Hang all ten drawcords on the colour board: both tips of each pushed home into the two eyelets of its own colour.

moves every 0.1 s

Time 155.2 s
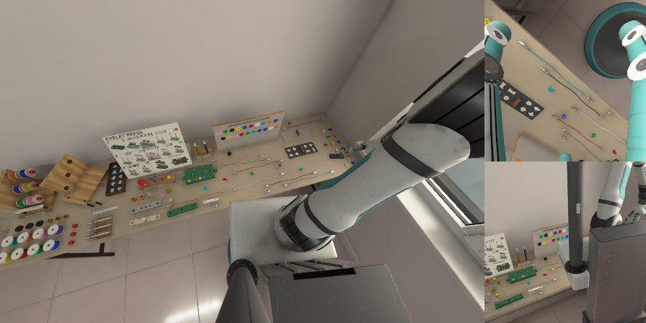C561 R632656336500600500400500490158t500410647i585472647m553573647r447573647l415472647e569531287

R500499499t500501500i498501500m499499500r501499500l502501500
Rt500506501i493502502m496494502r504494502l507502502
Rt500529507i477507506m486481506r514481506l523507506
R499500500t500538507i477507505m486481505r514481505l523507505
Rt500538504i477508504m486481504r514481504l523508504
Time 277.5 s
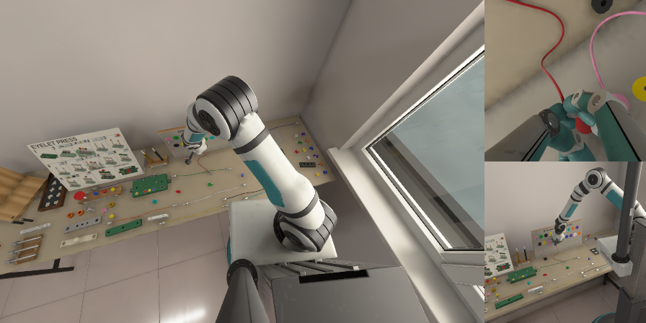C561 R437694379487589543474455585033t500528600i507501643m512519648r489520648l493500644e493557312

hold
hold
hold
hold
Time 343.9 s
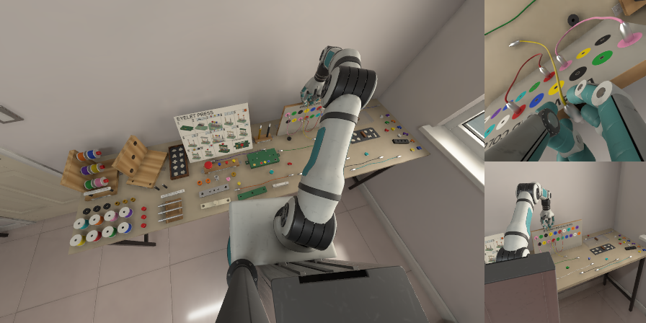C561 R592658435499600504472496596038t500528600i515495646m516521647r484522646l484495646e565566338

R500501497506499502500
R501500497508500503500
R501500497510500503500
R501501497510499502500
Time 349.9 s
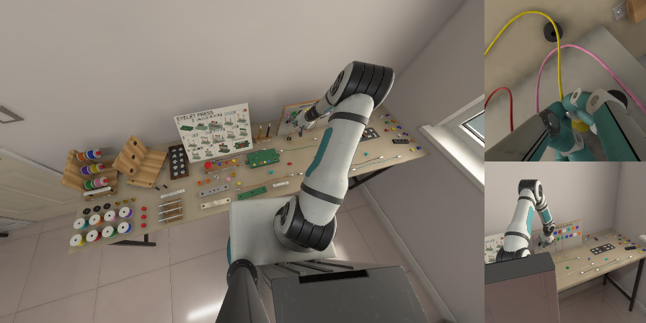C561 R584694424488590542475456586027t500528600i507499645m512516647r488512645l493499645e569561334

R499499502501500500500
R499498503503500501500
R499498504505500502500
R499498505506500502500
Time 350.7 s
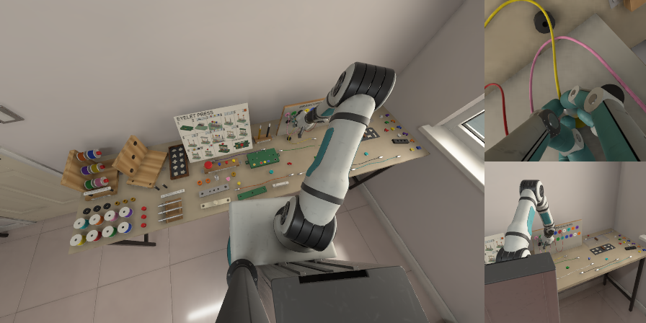C561 R584693427485584552477446581036t500528600i507496645m512521648r488523649l492495645e570561334

Rm500502501r499505501l514507490
Rm500496499r500498498
hold
Rm504500498r494500498
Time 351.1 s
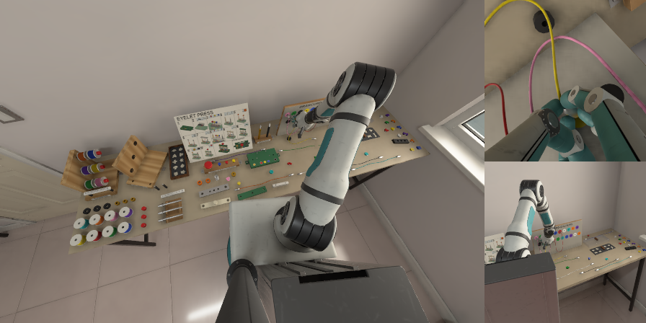C561 R584693427485584552477446581034t500528600i507495645m512519648r488521648l492495645e570561334

R499498504501500500500r490503498
Rr488503498
Rr490505498
Rm501502501r496506500
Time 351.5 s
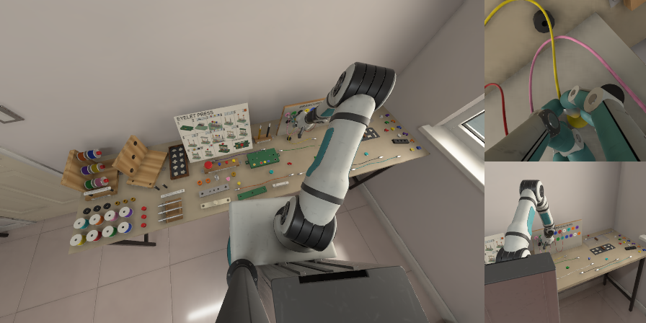C561 R584694427485584552477446581040t500528600i507496645m515520646r477521644l492495645e570562334

R499497504m501503502r503506503
hold
hold
hold
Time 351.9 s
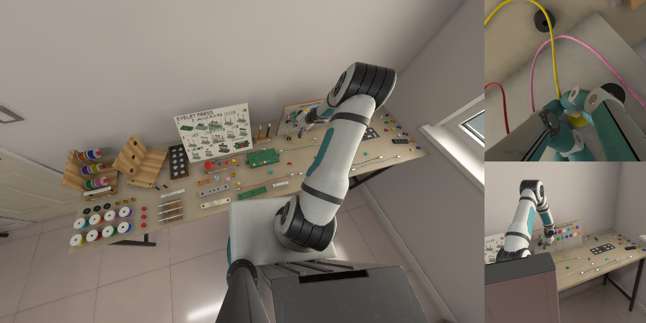C561 R584693427485584552477446581041t500528600i507496645m517521647r479522647l492496645e570561334

hold
R497497506
R496497508
R496497510m498500499r508500500
R496497511m497502498r513500500
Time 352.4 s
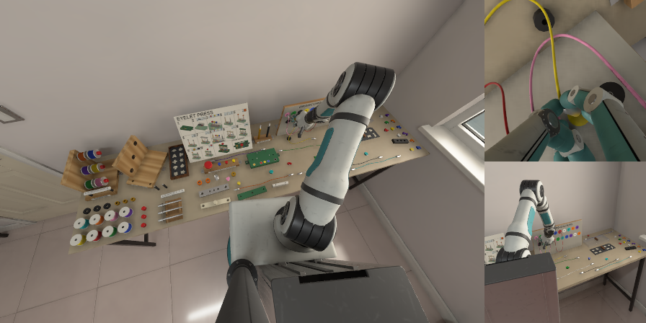C561 R584693428486584553477446581038t500528600i507495645m517519647r480520646l492495645e569562335

R495498512m496504498r517502500
R495499512m496508500r515506500
R496500512m497513503r508510501
Rm498519505r502514501
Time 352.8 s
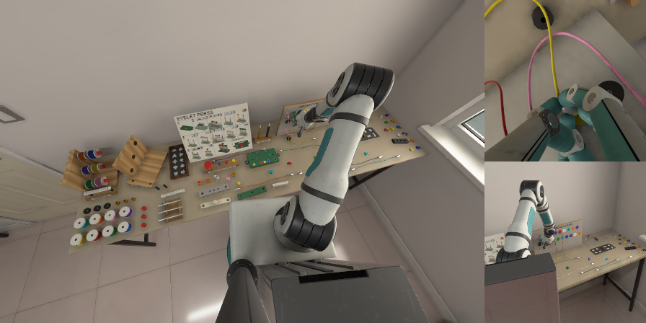C561 R583693429485584553477445580030t500528600i507493645m515516644r491517646l492493645e569562336

R495500512
R495498513
Rm502506503r490506501
Rm503509504r486507501
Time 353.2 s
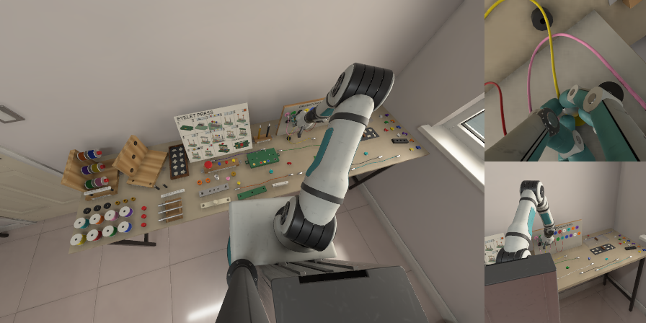C561 R583693429485583553477445580031t500528600i507494645m514517645r489517645l492494645e569562336

Rm505513505r485507502
Rm507521506r486513505
Rm507523506r490520506
Rm505523505r497524506
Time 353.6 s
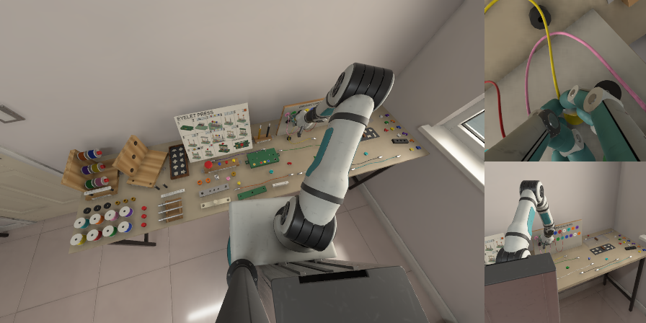C561 R583693429485583553477445580033t500528600i507495645m513516646r480515644l492495645e569562336

R498499508
R500498501501500499500
R501497498m503506500r508506501
R500496499501500500500m504503499r511504501
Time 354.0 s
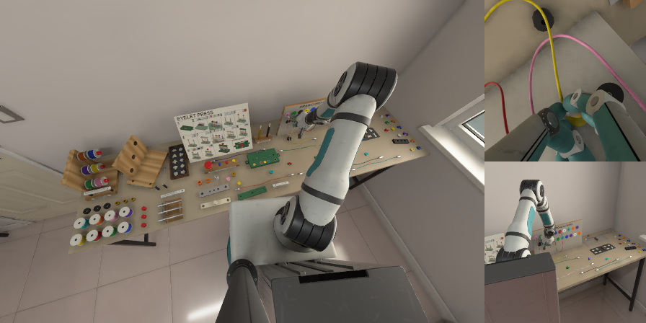C561 R584693426485583554477444580041t500528600i507500644m515523648r481523647l492500645e570561334

Rm503500498r514500499l515502491
Rm503500499r512500499
Rm502500500r505498498
Rm500500501r496497498
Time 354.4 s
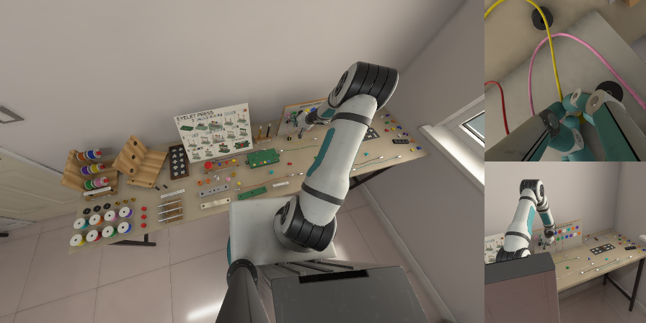C561 R584693426485582554477443579037t500528600i507500645m518521645r493523647l492499645e570561333

Ri509497501m498500503r500501499l491497501
Rm495499503r499504500
Ri509497501m494499502r500504501l491497501
Ri507498500m493500500r499505502l493498500
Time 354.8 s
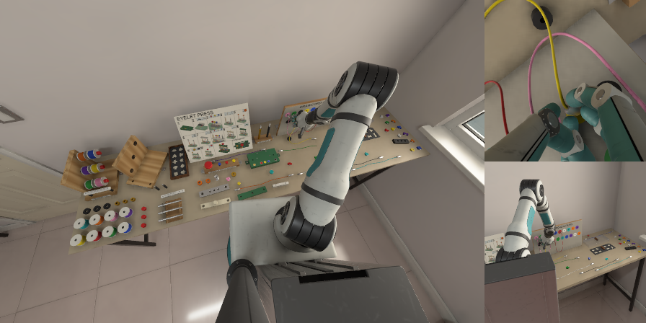C561 R584693426485583554477444579035t500528600i514497645m514521649r492522646l485497645e570561333

Ri502500500m500500499r499507504l498500500
Ri500500499m503500498r499509504l500500499
Ri498501500r499510504l502501500
Rr499510502
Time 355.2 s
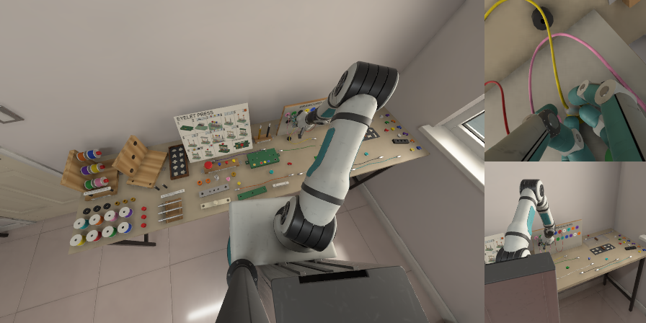C561 R584693426485583554477444579037t500528600i516497645m514521647r491525649l484496645e570561333

Rr499509501
Rr499508499
Rr499508498
Rm501500500r498507498
hold
R501496496r497507502
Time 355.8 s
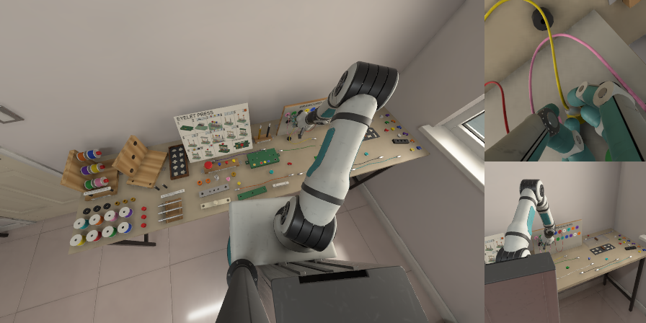C561 R584693426485583554477444579038t500528600i515497645m515521647r492525644l485497645e570561333

R503492487r497507504
R508489478498502500500r500500503
R514489474495509500500i500499501r498495502l500499501
R517492479494514500500r497493500
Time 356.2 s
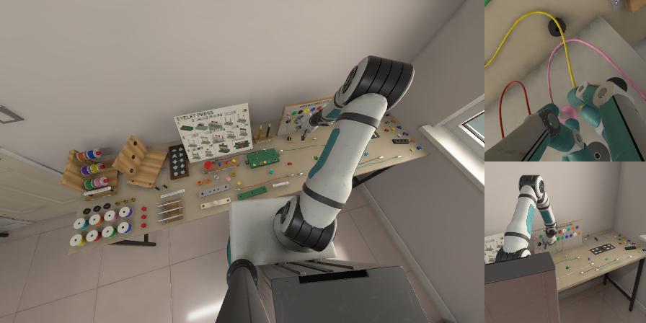C561 R589688417490585552485447583039t500528600i515497645m516521647r489527648l485496646e571555328

R514497489494514500500i500498501r496494499l500499501
R511501496494513501500l500499501
R510501499494513501500i500499501r498498499
R511501499494513501500
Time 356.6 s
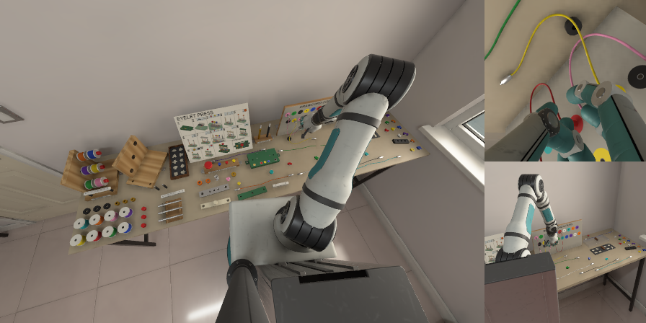C561 R595689416499589545502455589038t500528600i515495646m516521647r485522647l484495647e570554327

R511501499494514501500
R512501499494515502500
R512502499494515502500
R515502499493517503500
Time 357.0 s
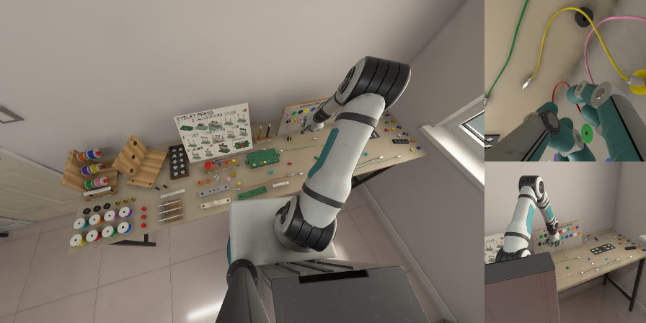C561 R600690416505593536523464590038t500528600i515495647m516521647r485522647l484495647e570556329

R517502499492519504500
R519503499492522504500
R522504499493525505500
R523504499493526506500
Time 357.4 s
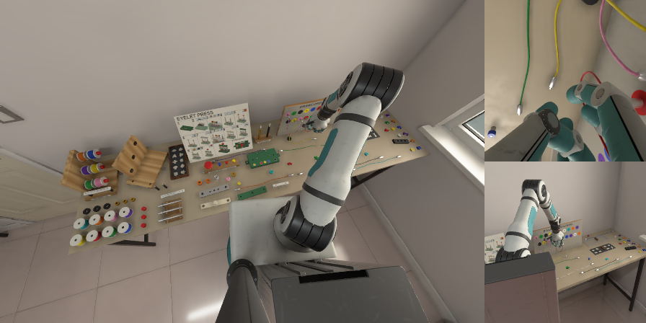C561 R609692415508597523555477580038t500528600i515495647m516521647r485522647l484495647e573561332

R523504499493526507500
R521505500494525508500
R517505501495522509500
R513505502497518508500
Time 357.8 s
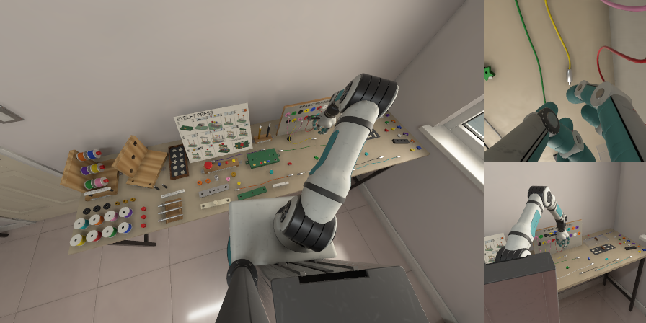C561 R617695416502599512582492557038t500528600i515495647m516521647r485522647l484495647e579570335

R509504501498513507500
R505502501499509506500
hold
R500499499500501501500
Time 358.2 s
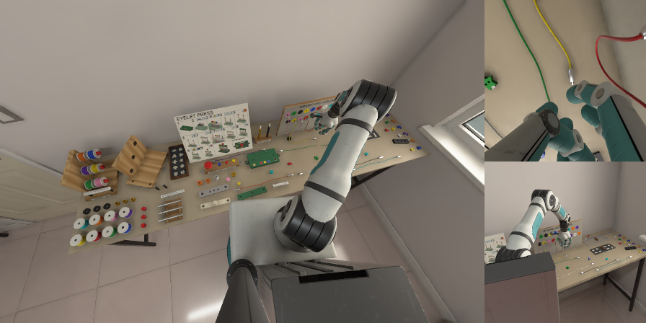C561 R619696416496599510588499547038t500528600i515495647m516521647r485522647l484495647e582574337

hold
hold
Rm501502500r499501500
hold
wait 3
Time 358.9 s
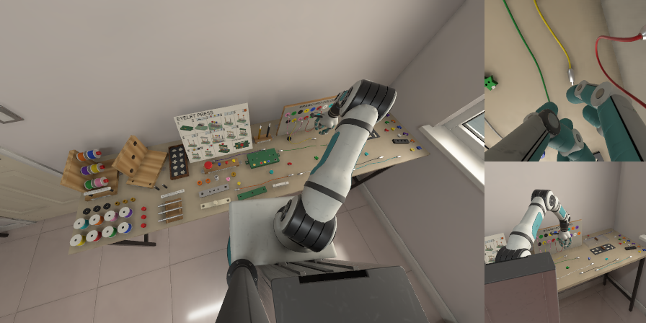C561 R619696416496599510588499547040t500528600i515495647m517523647r484523647l484495647e582574337

hold
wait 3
R499510500500501500500
R499521501501502500500
R499528502501502500500
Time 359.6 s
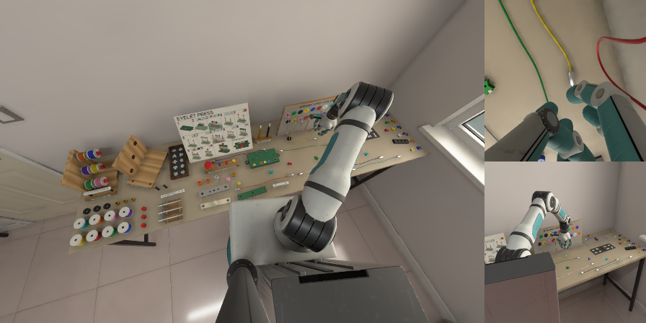C561 R619700417496599510589499546040t500528600i515495647m517523647r484523647l484495647e583578338

R499529502501502500500
R499531502501502500500
R499530502
R499527503501501500500
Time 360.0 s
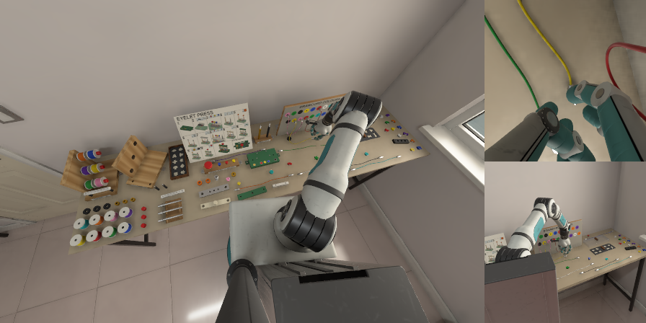C561 R619714418496599511590498544040t500528600i515495647m517523647r484523647l484495647e584587341

R498524502
R499518501
R499512500
R499505500
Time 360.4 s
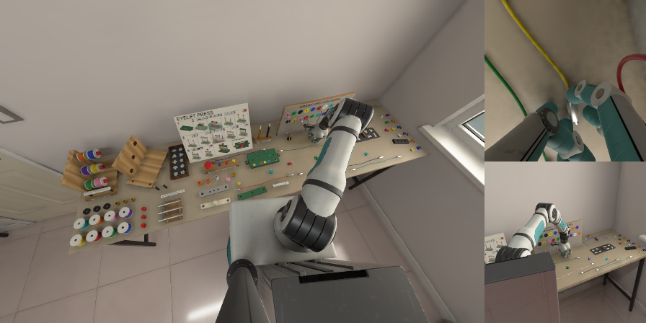C561 R619723419496599512590498543040t500528600i515495647m517523647r484523647l484495647e585594343

hold
Rr499501500
Rr499502500
Rm494492501r505493500
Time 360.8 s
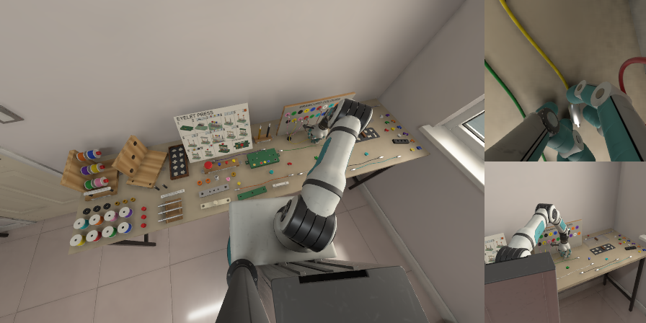C561 R619723420496599512590498543040t500528600i515495647m517523647r483523647l484495647e584595343

Rr506492501
Rm494491500
Rm495493498r506492500
Rm493492497r506492500
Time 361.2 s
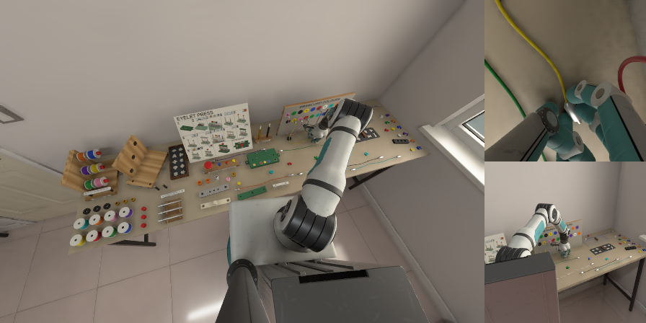C561 R619723420496599512590498543028t500528600i515495647m512514648r488516648l484495647e584595343

Rm490492496r508491498
Rm489494495r509491495
R499501498m488499495r509494494
Rm488504495r508503497
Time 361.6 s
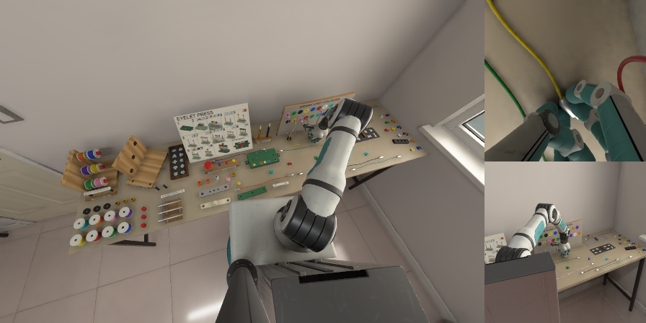C561 R619723420496599512590498543021t500528600i515495647m510508646r489509648l484495647e584595343

Rm488509496r507510498
Rm489511497r508514499
Rm489511498r509514498
Rm489506499r513508496
